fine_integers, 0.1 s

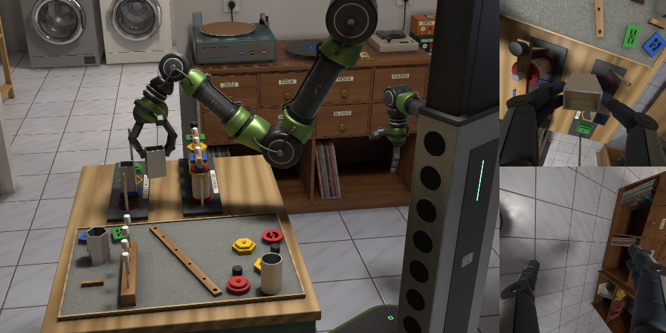R 384 -302 759, 50 -13 -86, 83 -22 51, 126, tips 0 -75 146, 12 74 147, -12 74 147. L 431 583 1005, -1 0 -100, 31 95 -1, 45, tips 0 31 145, 12 -31 146, -12 -31 146. Base. Camera -963 1337 1717, 71 -55 -44, -62 -79 -1
38410,-30242,75925,21219,16311,4480,12610,0,-7486,14559,1151,7371,14671,-1152,7371,14671,43081,58263,100538,-4859,-30953,60,4464,0,3057,14476,1152,-3116,14630,-1152,-3118,14634,0,0,0

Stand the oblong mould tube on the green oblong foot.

38398,-30248,75929,21218,16311,4480,12610,0,-7483,14560,1152,7360,14675,-1152,7360,14675,51770,57986,102106,-6100,-30796,4,2983,0,1600,14093,1151,-1827,14336,-1151,-1830,14341,0,-2,-1
